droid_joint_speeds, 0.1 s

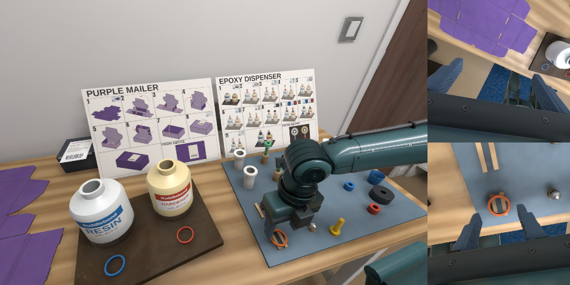R joints 110 70 -125 140 82 -75 71, 290 -256 63, 0 -1 -100, -4 -100 1, 57. L joints -19 131 35 70 125 -110 16, 412 442 423, 0 0 -100, 16 -99 0, 110. Torso joints 347. Base. Head -19 36. Camera 112 -28 490, 76 -26 -59, -32 -95 0

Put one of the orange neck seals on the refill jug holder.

[-0.23, -0.09, -0.09, -0.09, -0.26, 0.18, 0.07, 0.48, -0.01, -0.01, 0.00, -0.01, 0.00, 0.01, -0.01, 0.00, 0.002, 0.000, 0.000, 0.00, 0.00, 0.00]
